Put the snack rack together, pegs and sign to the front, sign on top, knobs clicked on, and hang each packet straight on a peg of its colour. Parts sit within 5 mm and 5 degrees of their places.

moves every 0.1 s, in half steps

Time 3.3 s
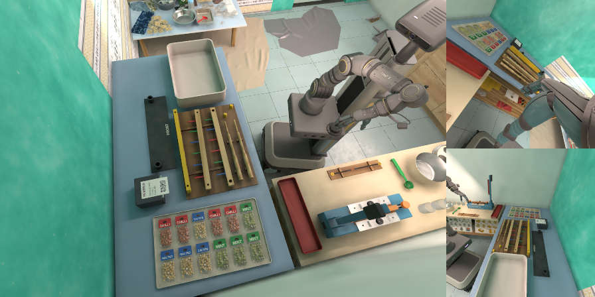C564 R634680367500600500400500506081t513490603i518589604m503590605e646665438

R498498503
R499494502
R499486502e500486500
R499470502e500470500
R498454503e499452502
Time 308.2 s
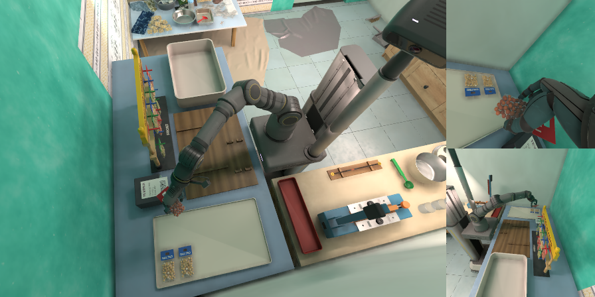C564 R466695293495599487436486425031t513509605i513568606m505537559e529651385

R529418575530454530500
R523430581526456532500e524468567
R514448587524456533500e524474575
R506460594521458533500e525480580
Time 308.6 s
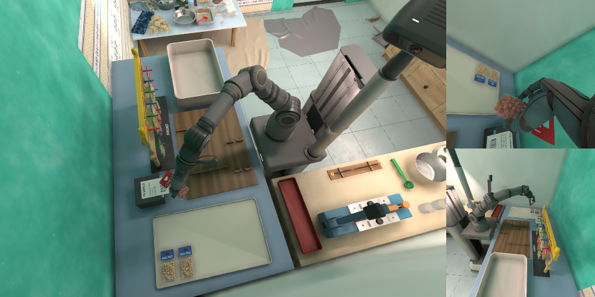C564 R470683306478598499459490410031t514509605i513568606m505536558e533645396

R497476600518460534500e526488586
R491490605517462536500e526498593
R484506610514464536500
R476520614511464537500
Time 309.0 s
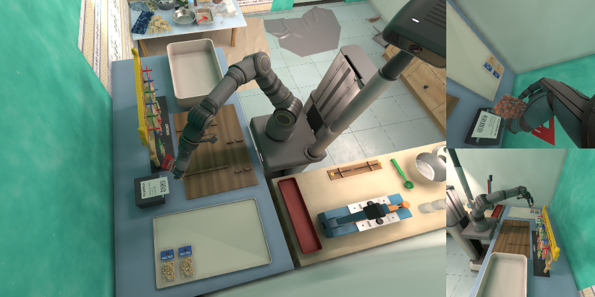C564 R468680322459591501481493402031t514509605i513568606m505536558e537643410

R468532618507466536500
R462542624504466537500t499504500
R461548626503466538500
R458550626503466538500
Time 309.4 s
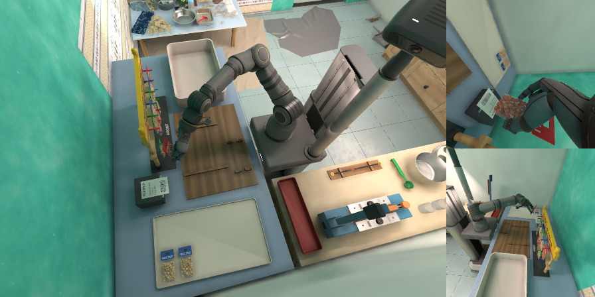C564 R462686342442581494502494400031t514509605i513568606m505536558e539652428

R460550623503466538500
R460548616504468534500
R469538592503476528500
R477528566502482518500
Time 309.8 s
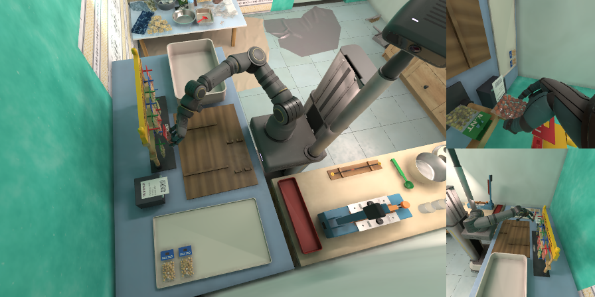C564 R455693360429568484520497402031t514509605i513568606m505536558e541669443

R487516537502490511500
Re500526510
hold
R499500502
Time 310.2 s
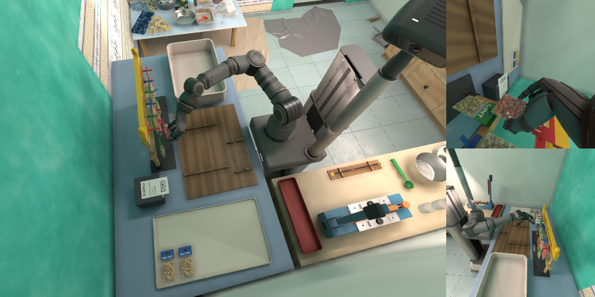C564 R453695365426565481525499403031t514509605i513568606m505536558e541674445

hold
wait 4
R501500498
R499502497
hold
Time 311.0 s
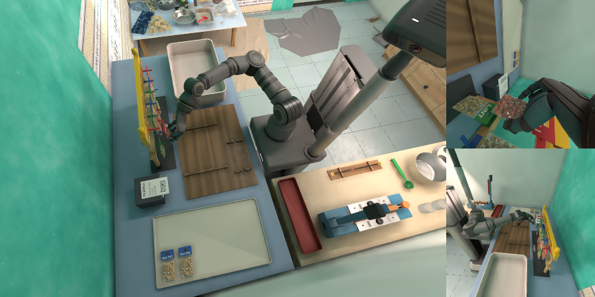C564 R453695364426565481524499403031t514509605i513568606m505536558e541674445

hold
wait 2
R497498501499500502500
R492498497
R485496497496502502500
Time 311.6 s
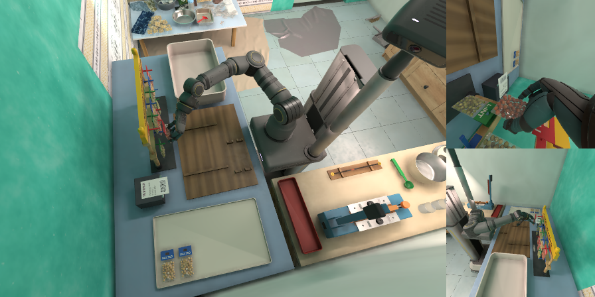C564 R453695364426564481524499403031t514509605i513568606m505536558e541675445

R477496494496502502500
R470496494496502499500
R465496491498502496500
R467498492501500491500
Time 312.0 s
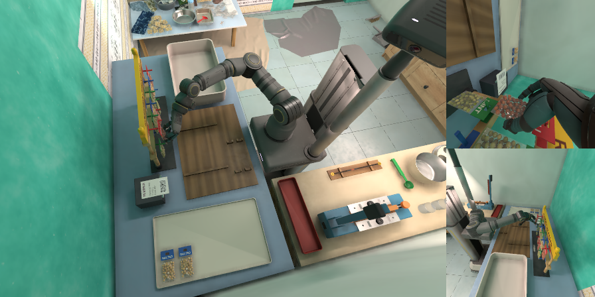C564 R448695363426565480523497403031t514509605i513568606m505536558e538675443

R474498492503500488500
R483500496503500488500
R489500498503500488500t501503500i500497500
Rt500501500i500499500
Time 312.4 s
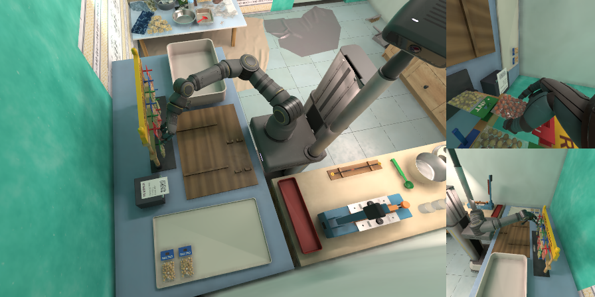C564 R445695362431570481523497403031t514509605i513568606m505536558e534674439

R496500499501500496500t500499500i500501500
Rt500498500i500501500
Rt500498500i500502500
Rt500497500i500503500
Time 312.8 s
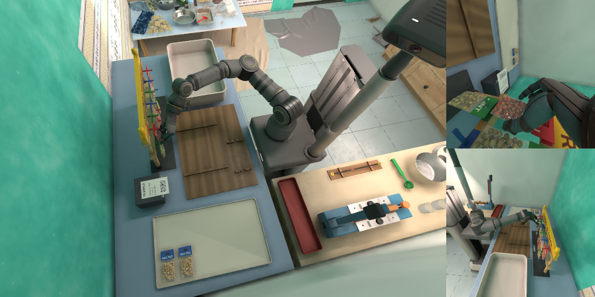C564 R445695362432571481523497403034t514507605i513570606m505536558e533674438

Rt500498500i500504500m500500501
Rt499499500m500500503
hold
Rm500500503
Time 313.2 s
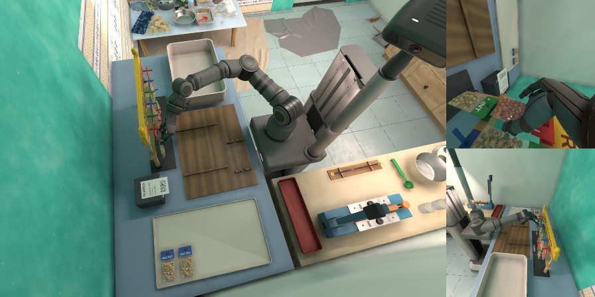C564 R445695362432571481523497403037t513505605i513573606m505536561e533674438

hold
hold
hold
hold
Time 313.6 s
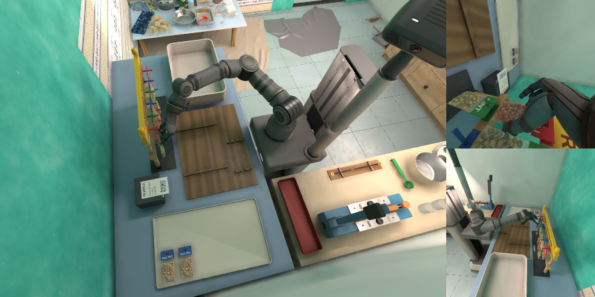C564 R445695362432571482523497403037t513505605i513573606m505536562e533674438

hold
hold
hold
hold
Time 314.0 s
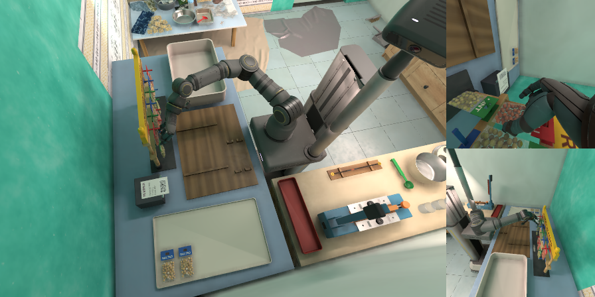C564 R445695362432571482523497403037t513505605i513573606m505536562e533674438

hold
hold
hold
hold
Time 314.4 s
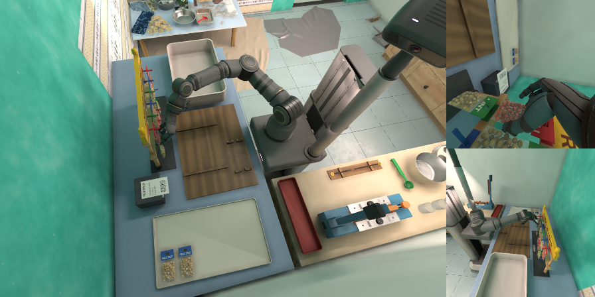C564 R445695362432571482523497403037t513505605i513573606m505536562e533674438

hold
hold
hold
hold
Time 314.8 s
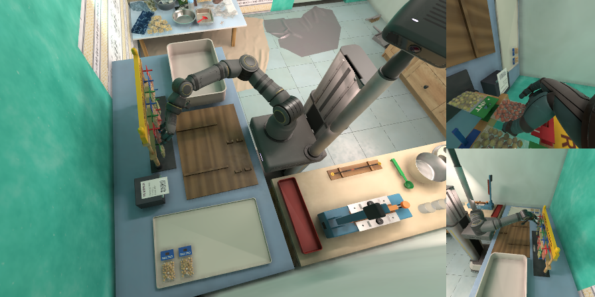C564 R445695362432571482523497403037t513505605i513573606m505536562e533674438

hold
hold
hold
hold
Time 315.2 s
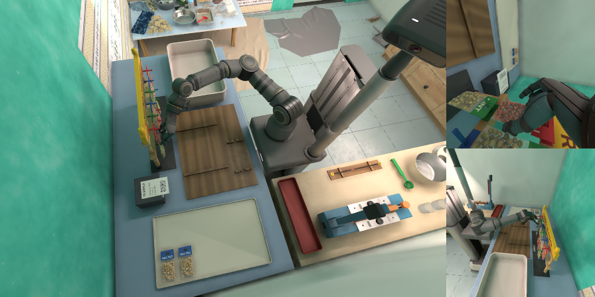C564 R445695362432571482523497403037t513505605i513573606m505536562e533674438

hold
R508490503t500499500i500501500
R518482502
R532476495498506496500
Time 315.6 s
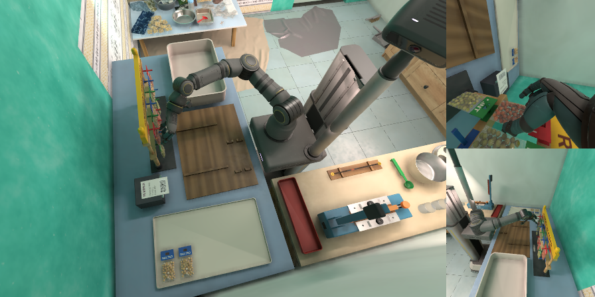C564 R446693363432571482523497403038t513504605i513574606m505536562e534674439

R541478479497510491500t500496500i500504500
R542496449492522480500t500491500i500510500
R540518416489532473500t500486498i500514498
R537538392485540465500
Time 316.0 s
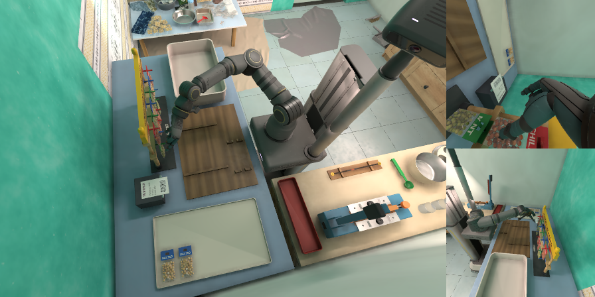C564 R453694354437577487510491401055t513494604i513586605m505536562e537667438

R536546379484544463500
R534550378484546460500t500497500
R534550378484546460500
R534550378483546462500e492428376
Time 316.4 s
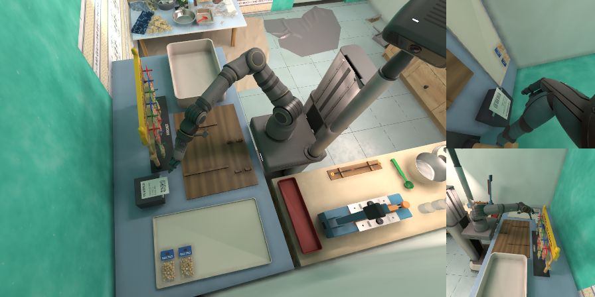C564 R459702335454588494482484403060t513489603i513586605m505536562e535652423

R533548380483546462500
R533548380483546462500
R533548380481548460500
R533546380481548460500
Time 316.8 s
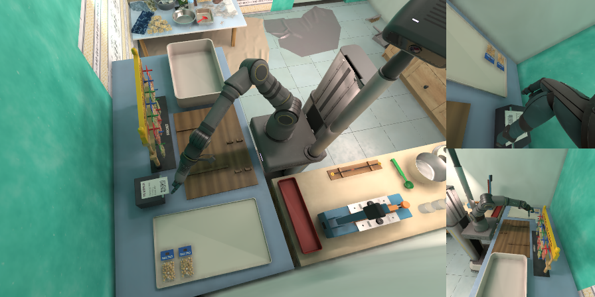C564 R466711315473596495455482413059t513489603i513586605m505536562e534644402

R533546380483548462500
R533548380483546462500
R533550380483546462500
R534552378483546462500
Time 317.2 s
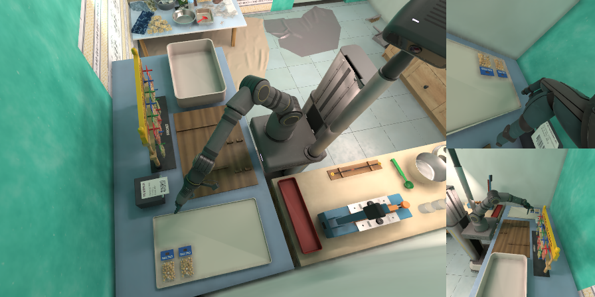C564 R471719296492599490430488429059t513489603i513586605m505536562e534645382

R534552378483546462500
R536552379483546462500
R534552383483546462500e491576407
R533552387484544463500
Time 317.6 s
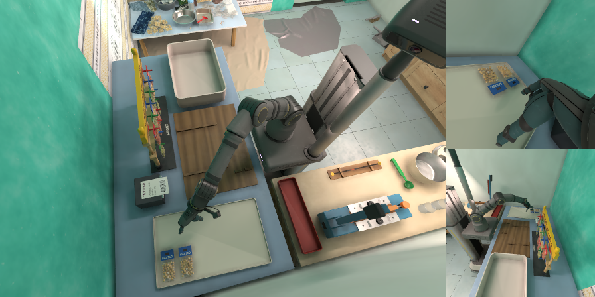C564 R478727276511598481413500450059t513489603i513586605m505536562e533655366

R530548395485542465500
R526538416487532472500
R518528442492524480500
R510514468
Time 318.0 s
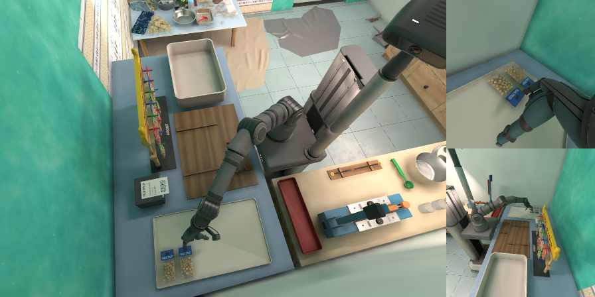C564 R482734263521594472407511466059t513489603i513586605m505536562e533668354

R505506486496506495500
hold
hold
hold
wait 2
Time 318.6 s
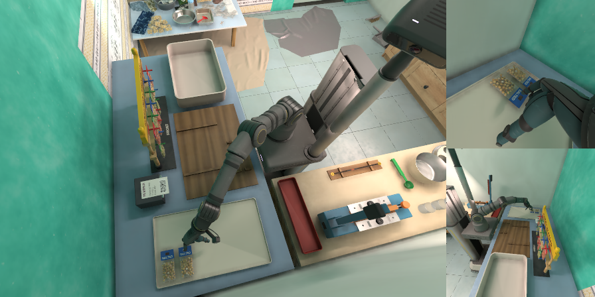C564 R483734261522593471406512467059t513489603i513586605m505536562e534670353

R498498503
hold
R499496504
hold
hold
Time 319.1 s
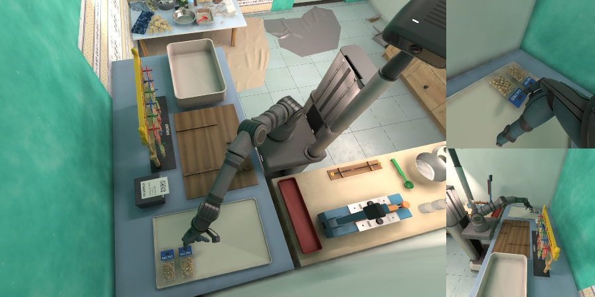C564 R483734262522593471406512467059t513489603i513586605m505536562e534669353

R499498502
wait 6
R502508501
R502518501
R502530501502502501500
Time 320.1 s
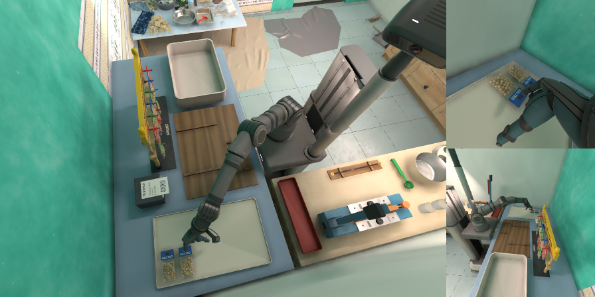C564 R483735261522593471406512467059t513489603i513586605m505536562e534670353

R500536500
R499534502
R499528502
hold
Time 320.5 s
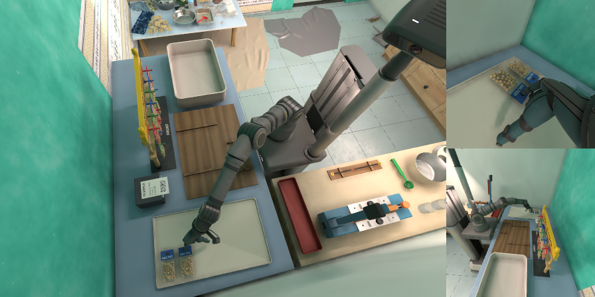C564 R482741261521593471406512468059t513489603i513586605m505536562e534672351

R501508503
R501502506
R503500514
R506498523501500498500
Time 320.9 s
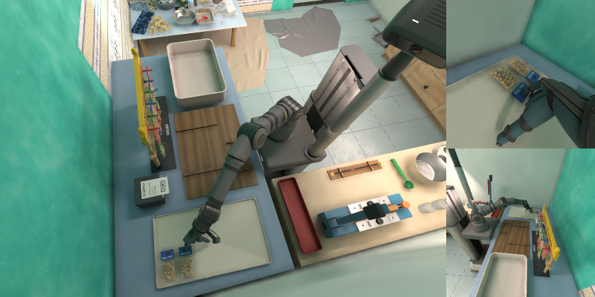C564 R483742262521593471406512468059t513489603i513586605m505536562e534672351

R509498533
R511496544501500496500
R512496554502500494500
R514496561501500491500
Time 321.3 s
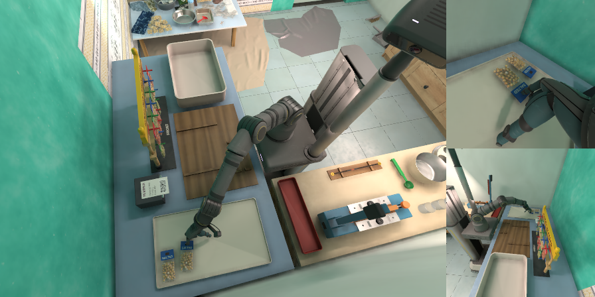C564 R484742268523593472406513468059t513489603i513586605m505536562e533666356

R516496562503500492500
R516496562503500492500
R516494562503500492500i500503499
R513496559503500492500i500504499
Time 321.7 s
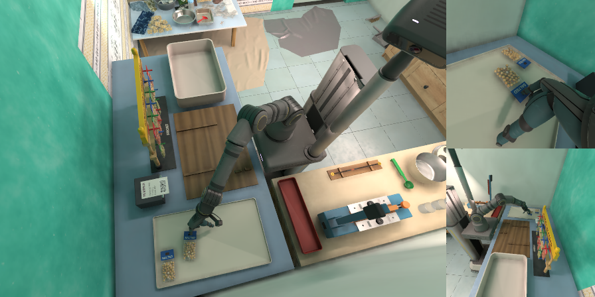C564 R487741278527592473407517468060t513489603i513587605m505536562e533658362

R512494554503500492500i500503499
R511490541
R509480530
R505466518i500499500
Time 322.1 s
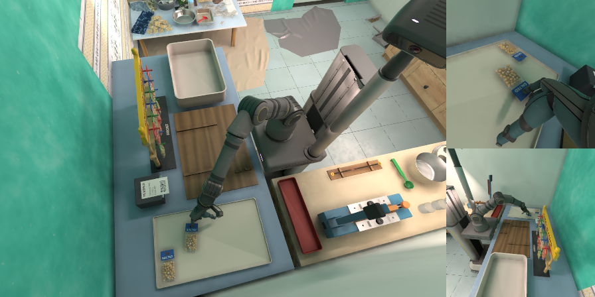C564 R489740285529592474407521469061t513489603i513590604m505536562e533654367

R500454510e503480524
R499454504
R501464503
R499478502
